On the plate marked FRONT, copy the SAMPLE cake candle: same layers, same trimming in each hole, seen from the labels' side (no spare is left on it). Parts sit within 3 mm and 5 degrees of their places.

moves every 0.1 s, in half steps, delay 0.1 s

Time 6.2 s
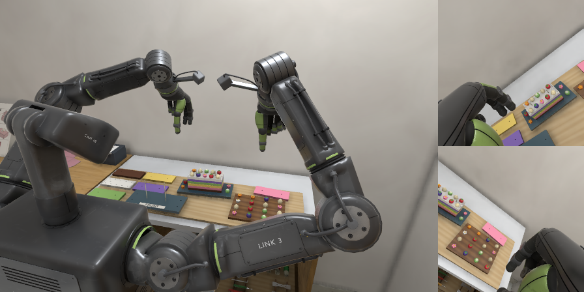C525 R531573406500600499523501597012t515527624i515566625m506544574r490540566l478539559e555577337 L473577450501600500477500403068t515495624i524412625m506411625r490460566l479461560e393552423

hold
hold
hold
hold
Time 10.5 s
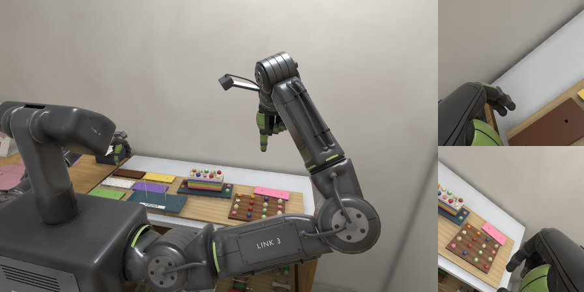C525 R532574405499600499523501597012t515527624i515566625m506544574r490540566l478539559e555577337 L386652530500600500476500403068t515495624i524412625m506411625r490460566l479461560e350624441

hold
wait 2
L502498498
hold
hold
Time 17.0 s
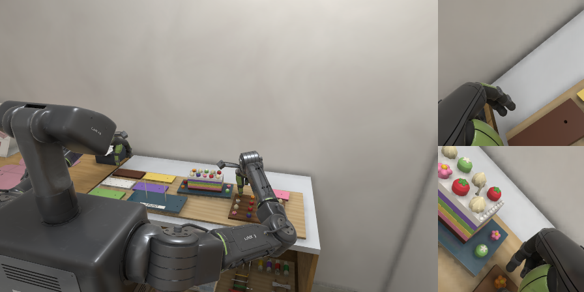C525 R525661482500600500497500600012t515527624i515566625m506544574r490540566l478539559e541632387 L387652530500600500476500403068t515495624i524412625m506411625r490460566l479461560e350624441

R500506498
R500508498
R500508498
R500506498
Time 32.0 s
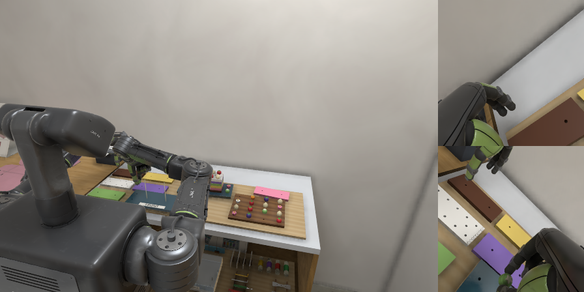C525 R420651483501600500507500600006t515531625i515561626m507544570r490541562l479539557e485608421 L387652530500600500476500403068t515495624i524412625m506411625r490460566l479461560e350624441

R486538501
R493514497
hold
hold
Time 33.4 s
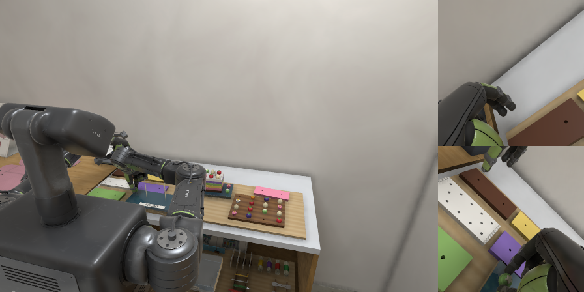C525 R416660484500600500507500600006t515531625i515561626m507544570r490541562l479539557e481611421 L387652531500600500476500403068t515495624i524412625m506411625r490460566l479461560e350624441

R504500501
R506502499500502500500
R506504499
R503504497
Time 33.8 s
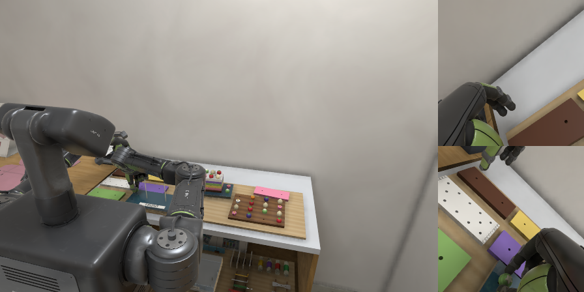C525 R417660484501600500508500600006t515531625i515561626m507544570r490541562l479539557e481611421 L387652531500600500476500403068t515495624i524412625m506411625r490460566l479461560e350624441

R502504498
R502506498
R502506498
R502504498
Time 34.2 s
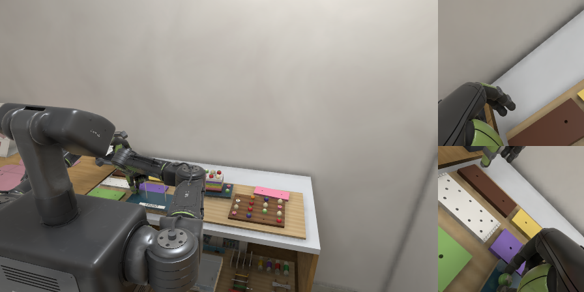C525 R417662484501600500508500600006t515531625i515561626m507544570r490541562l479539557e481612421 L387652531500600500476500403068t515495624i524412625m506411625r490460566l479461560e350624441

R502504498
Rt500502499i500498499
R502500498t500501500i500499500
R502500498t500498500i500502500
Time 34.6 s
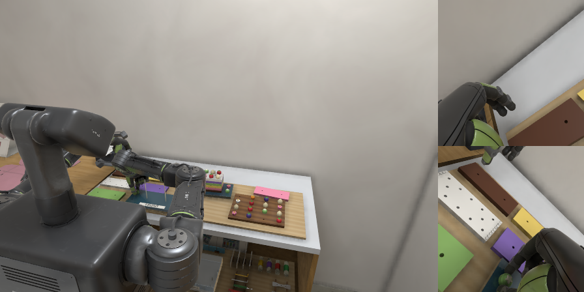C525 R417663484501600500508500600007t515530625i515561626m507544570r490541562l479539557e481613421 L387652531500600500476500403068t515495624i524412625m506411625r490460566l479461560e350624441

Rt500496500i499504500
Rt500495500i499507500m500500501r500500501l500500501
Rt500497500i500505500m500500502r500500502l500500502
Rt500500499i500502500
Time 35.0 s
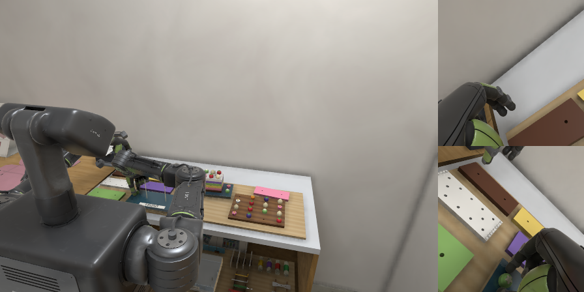C525 R417664484501600500508500600013t515526625i515566626m507544571r490541563l479539557e481613421 L387652531500600500476500403068t515495624i524412625m506411625r490460566l479461560e350624441

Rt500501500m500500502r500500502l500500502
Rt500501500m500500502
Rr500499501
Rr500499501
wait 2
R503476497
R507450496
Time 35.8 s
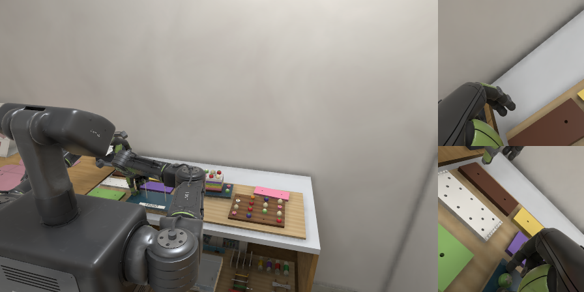C525 R417663484501600500508500600013t515527625i515567626m507544574r490540566l478539559e481613421 L387652531500600500476500403068t515495624i524412625m506411625r490460566l479461560e350624441

R523424493500498500500
R539408489500496500500e539448499 Le502498502
R551406488502496500500e550428495
R557416487500494500500e552440492
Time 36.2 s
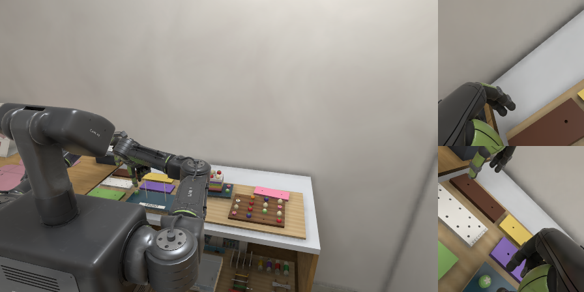C525 R422646483500600500506500600013t515527625i515567626m507544574r490540566l478539559e489601420 L387652531500600500476500403068t515495624i524412625m506411625r490460566l479461560e350624441

R574446483500492500500e569470488
R594478481500492500500e594490479
R606496480500492500500e601512473
R612500479498490500500e599524467
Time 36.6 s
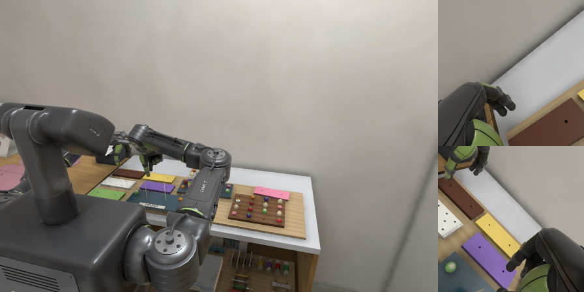C525 R437637480501600501502499600013t515527625i515567626m507544574r490540566l478539559e503597417 L386652531500600500476500403068t515495624i524412625m506411625r490460566l479461560e350624441

R610510477500490500500
R608520477500490500500
R606524478500490500500
R608524477500492500500
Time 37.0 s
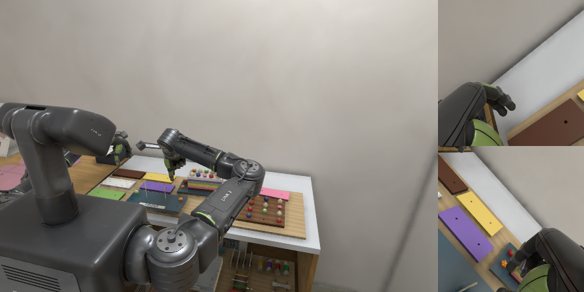C525 R460640475500600501494499600013t515527625i515567626m507544574r490540566l478539559e525602408 L387652531500600500476500403068t515495624i524412625m506411625r490460566l479461560e350624441

R610526477500492498500e576520436
R610526479500490498500e570512431
R608526479498490500500
R608526477498490500500
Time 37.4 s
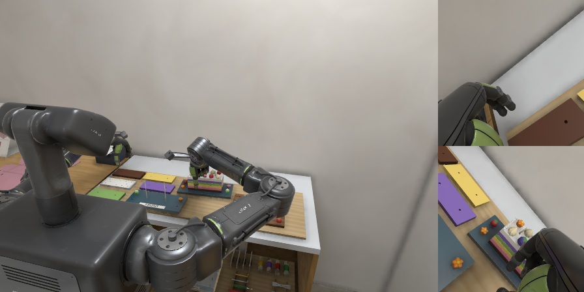C525 R484646470501600501487499599013t515527625i515567626m507544574r490540566l478539559e542607393 L387652531500600500476500403068t515495624i524412625m506411625r490460566l479461560e350624441

R608526477500490500500
R606526478500492500500
R608526477500492500500
R606526478500490500500
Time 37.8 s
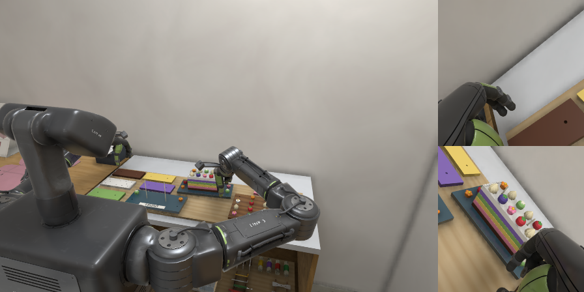C525 R510653464500600500480500598013t515527625i515567626m507544574r490540566l478539559e554611374 L387652530500600500476500403068t515495624i524412625m506411625r490460566l479461560e350624441

R600524479500490500500e521502448
R588520480500492500500
R562514486500494498500
R537510492
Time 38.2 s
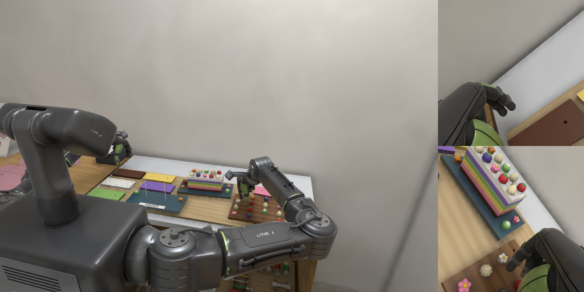C525 R530658460500600500473500596013t515527625i515567626m507544574r490540566l478539559e557612364 L387652530500600500476500403068t515495624i524412625m506411625r490460566l479461560e350624441

R516502496
R503498497
hold
hold
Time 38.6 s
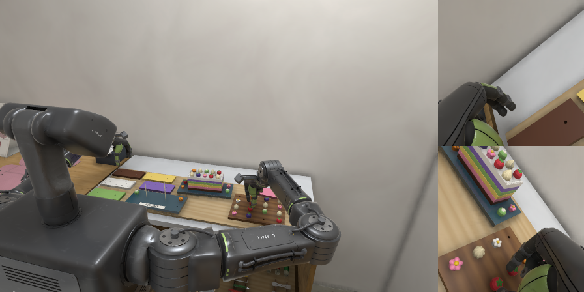C525 R534659459500600500473500596013t515527625i515567626m507544574r490540566l478539559e557612363 L387652530500600500476500403068t515495624i524412625m506411625r490460566l479461560e350624441

hold
hold
R496496499
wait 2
R498498498
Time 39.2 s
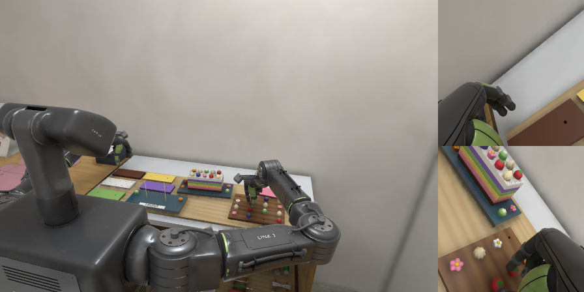C525 R533659459500600500473500596013t515527625i515567626m507544574r490540566l478539559e557612363 L387652530500600500476500403068t515495624i524412625m506411625r490460566l479461560e350624441

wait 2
R499506496
R501514496500500502500
R501520496
R500522498
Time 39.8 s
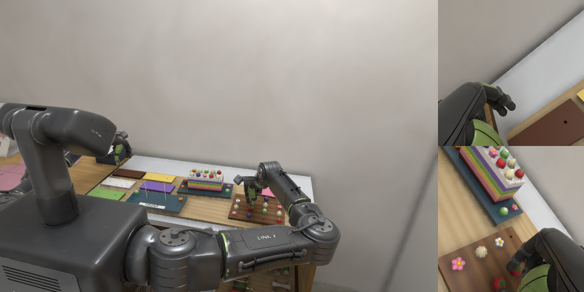C525 R533660459500600500473500596013t515527625i515567626m507544574r490540566l478539559e557613363 L387652530500600500476500403068t515495624i524412625m506411625r490460566l479461560e350624441

R500518498
R500510498
hold
hold
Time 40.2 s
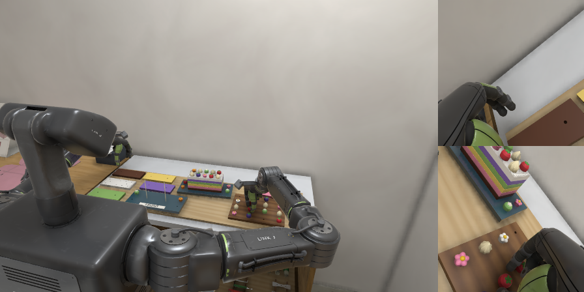C525 R534665459499600500473500596013t515527625i515567626m507544574r490540566l478539559e557614363 L387652530500600500476500403068t515495624i524412625m506411625r490460566l479461560e350624441

hold
Rt500505500i501493500
hold
Rt500505500i501492500
Ri500494500
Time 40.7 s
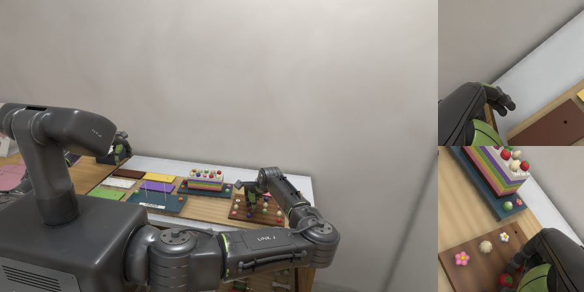C525 R534665459499600500473500596007t515530625i516562626m507544574r490540566l478539559e557614363 L387652530500600500476500403068t515495624i524412625m506411625r490460566l479461560e350624441

Rt500504499i500494498m500500499r500500499
Rm500500498r500501498l501500498
R499500496i501496498m500500497
Rt500504499r500501498
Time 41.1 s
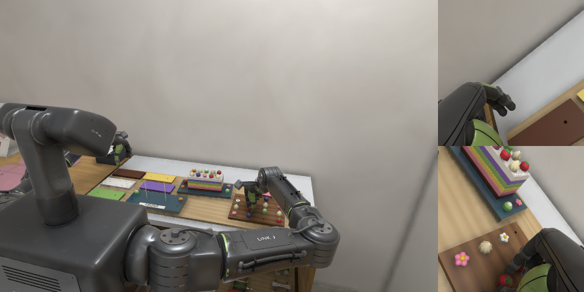C525 R534665459499600500473500596006t515530625i515560626m507544573r490540564l479539558e557614363 L387652530500600500476500403068t515495624i524412625m506411625r490460566l479461560e350624441

hold
hold
Rm500500499r499500499l500501499
hold
R500500498
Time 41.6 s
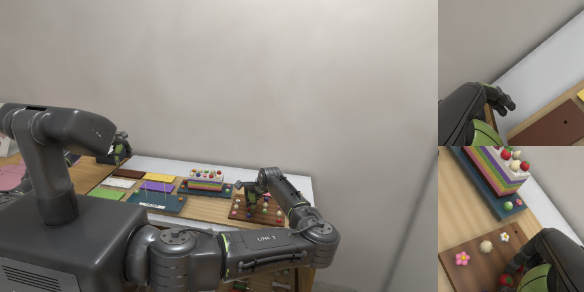C525 R534665459499600500473500596006t515531625i516561626m507544571r490541563l479540557e557614363 L387652530500600500476500403068t515495624i524412625m506411625r490460566l479461560e350624441

hold
hold
R500490498
R500480498
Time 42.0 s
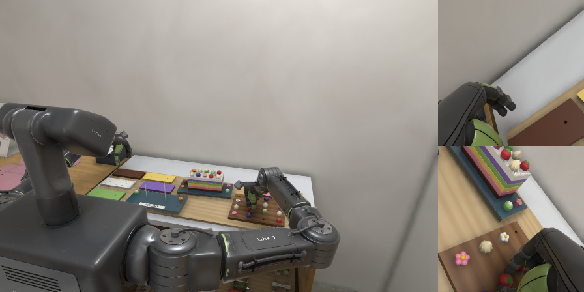C525 R534665459499600500473500596006t515531625i516561626m507544570r490541562l479540556e557614363 L387652530500600500476500403068t515495624i524412625m506411625r490460566l479461560e350624441

R493470497
R483466498t500504499i500496499
R455472500
R424482501i500498500
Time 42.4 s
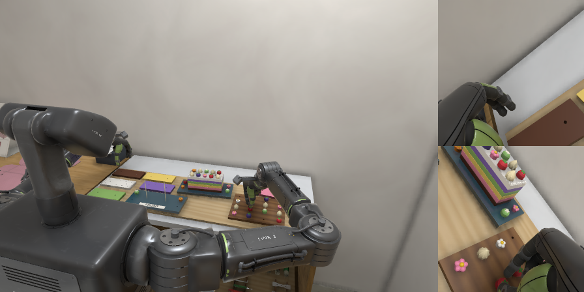C525 R529659459499600500473500596001t515534624i516556625m507544570r490541562l479540556e557613364 L387652530500600500476500403068t515495624i524412625m506411625r490460566l479461560e350624441

R424492501t500503501i500498501m499500504r500499504l500499503
R457496502i500497501
Rt500503500i500496500
Rt500505500i501496500m500500501
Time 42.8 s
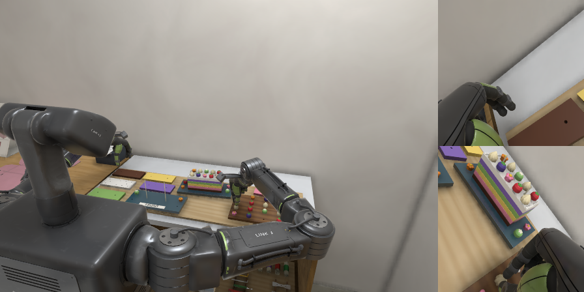C525 R519658459500600500473500596000t515537625i516554626m506544574r490540566l478539559e556613367 L387652531500600500476500403068t515495624i524412625m506411625r490460566l479461560e350624441

Rt500502500i500499500
R510498498t500489500i498514500
R526500498i498516501
R547504498i499512499
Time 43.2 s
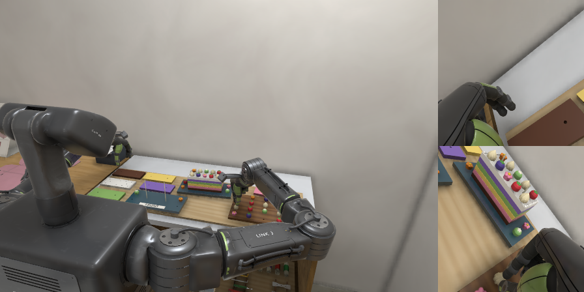C525 R522658459500600500473500596006t515531625i515561626m506544574r490540566l478539559e556613366 L387652530500600500476500403068t515495624i524412625m506411625r490460566l479461560e350624441

R561506496t500496500
R555504498500498500500
R536500498
R518498498
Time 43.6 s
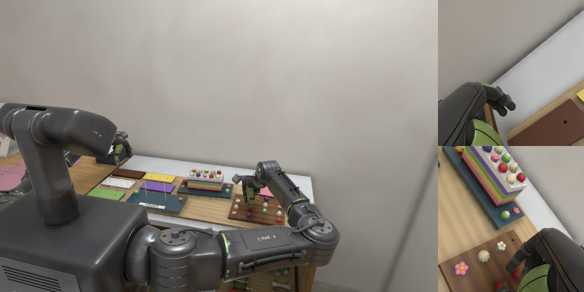C525 R532659459499600500472500596012t515527625i515566625m506544574r490540566l478539559e557614364 L387652530500600500476500403068t515495624i524412625m506411625r490460566l479461560e350624441

hold
hold
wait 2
R498504498
R498512498498502500500
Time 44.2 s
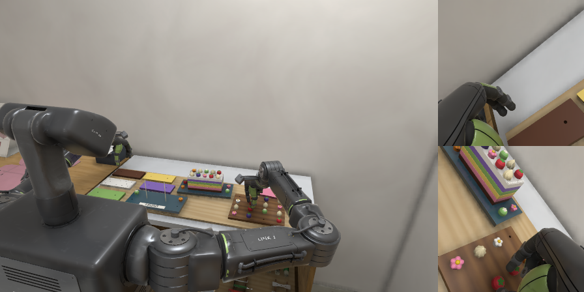C525 R534659459499600500472500596012t515527625i515566625m506544574r490540566l478539559e557614363 L387652530500600500476500403068t515495624i524412625m506411625r490460566l479461560e350624441

R498520498
R498522498
R498516498
R500506498
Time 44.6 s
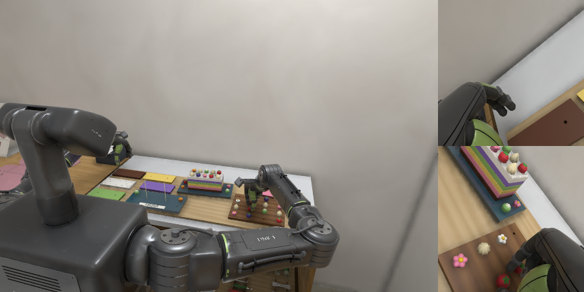C525 R534663459499600499473501596012t515527625i515566625m506544574r490540566l478539559e557615363 L387652530500600500476500403068t515495624i524412625m506411625r490460566l479461560e350624441

R500502498
hold
hold
hold
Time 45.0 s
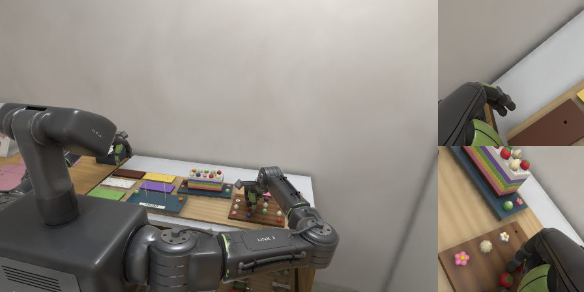C525 R534665459499600499473501596012t515527625i515566625m506544574r490540566l478539559e557616363 L387652530500600500476500403068t515495624i524412625m506411625r490460566l479461560e350624441

hold
R498496498
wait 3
Rt500506500i500496500
hold
Rt500506500i500496500
Ri500496500
Rt500504499i500497499r500500499
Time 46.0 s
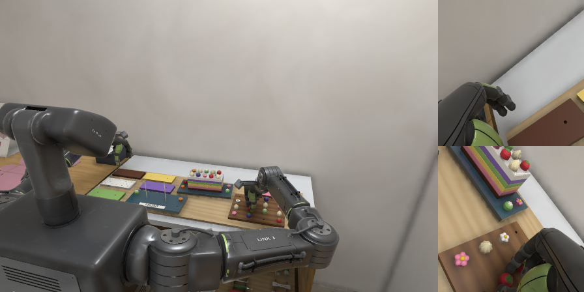C525 R534665459499600499473501596007t515532625i515563625m506544574r490540566l478539559e557615363 L387652530500600500476500403068t515495624i524412625m506411625r490460566l479461560e350624441

Rm500500498r500501498l501500498
Rt500505499i500496499m500500497r500500497
Rl501500498
Rt500505499m500500498r500500498l500501498
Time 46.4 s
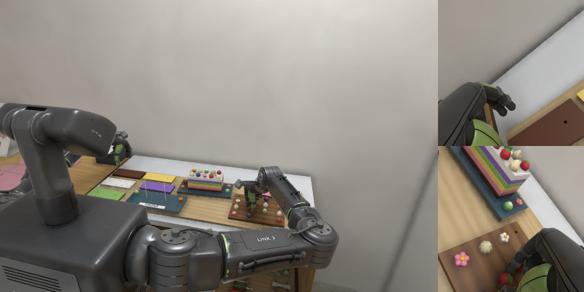C525 R534665459499600499473501596006t515532625i515562625m506544573r490540564l479539558e557615363 L387652530500600500476500403068t515495624i524412625m506411625r490460566l479461560e350624441

hold
hold
R498490500
R498480498
R496468499
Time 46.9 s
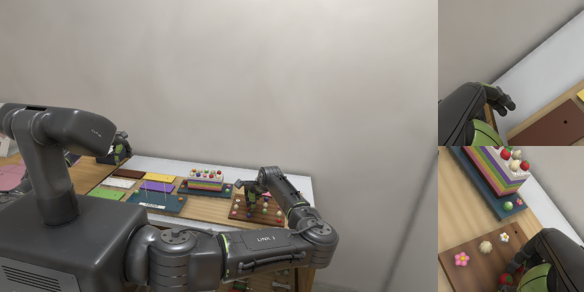C525 R534664459499600499473501596006t515532625i515562626m506544571r490540563l479540556e557615364 L387652530500600500476500403068t515495624i524412625m506411625r490460566l479461560e350624441

R485460499
R455460500
R424466501e493486524
R402478502
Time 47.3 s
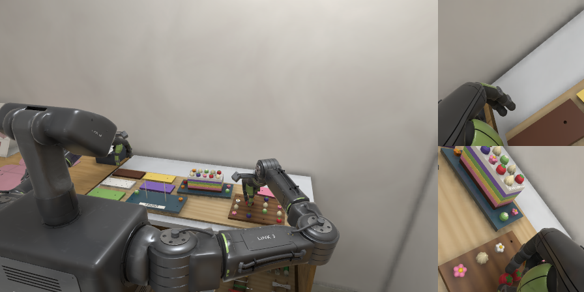C525 R529657459499600499473501596006t515532625i515562626m506544571r490540563l479540556e557614365 L387652530500600500476500403068t515495624i524412625m506411625r490460566l479461560e350624441

R393492500
R387502501
R390506503
R389508501e467506561
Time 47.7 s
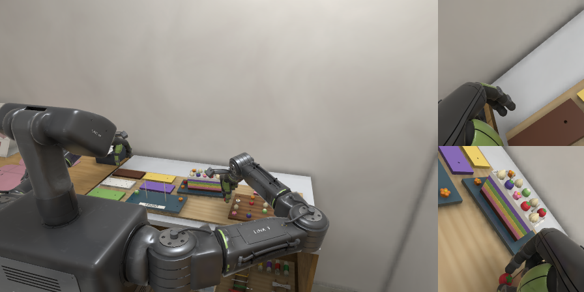C525 R507655460499600499473501596006t515532625i515562626m506544571r490540563l479540556e554613374 L387652530500600500476500403068t515495624i524412625m506411625r490460566l479461560e350624441

R387508499e461502564
R389506501
R389506501
R397506499
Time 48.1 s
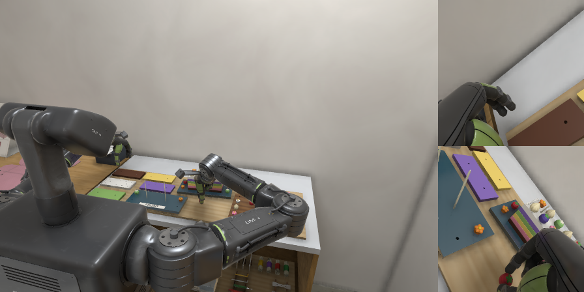C525 R483657461500600499472501596006t515532625i515562626m506544571r490540563l479540556e546614387 L387652530500600500476500403068t515495624i524412625m506411625r490460566l479461560e350624441

R410506500
R434504501
R461502499500500502500
R485500497
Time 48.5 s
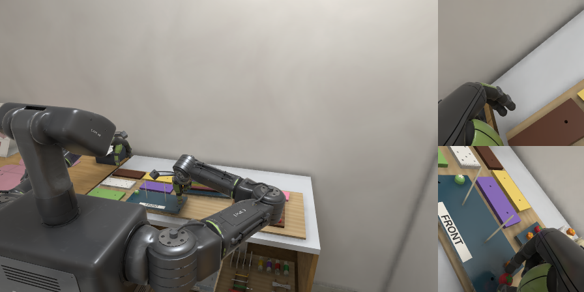C525 R463659463500600499473501596006t515532625i515562626m506544571r490540563l479540556e534616400 L387652531500600500476500403068t515495624i524412625m506411625r490460566l479461560e350624441

R497498497
hold
hold
hold
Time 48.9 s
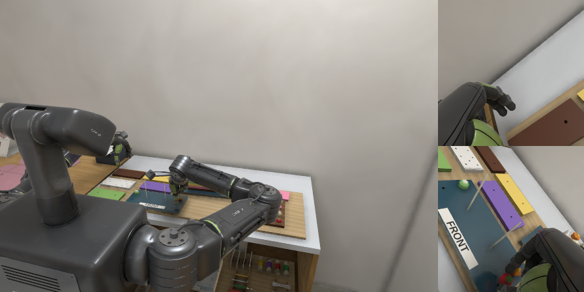C525 R461659462499600499472501596006t515532625i515562626m506544571r490540563l479540556e534616400 L387652530500600500476500403068t515495624i524412625m506411625r490460566l479461560e350624441

hold
R502500498
R503500497
hold
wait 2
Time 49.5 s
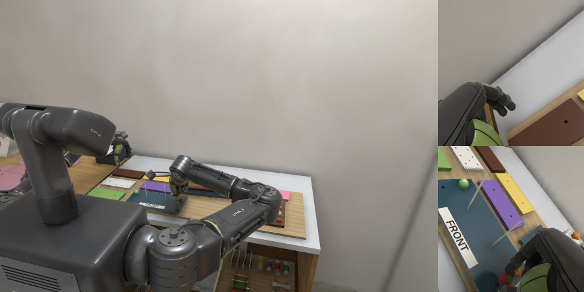C525 R462659462499600499472501596006t515532625i515562626m506544571r490540563l479540556e534617400 L387652531500600500476500403068t515495624i524412625m506411625r490460566l479461560e350624441

R502498498
R503500495500498500500
R503502495500496500500e505494497
R503502497
R502502498
R502504498
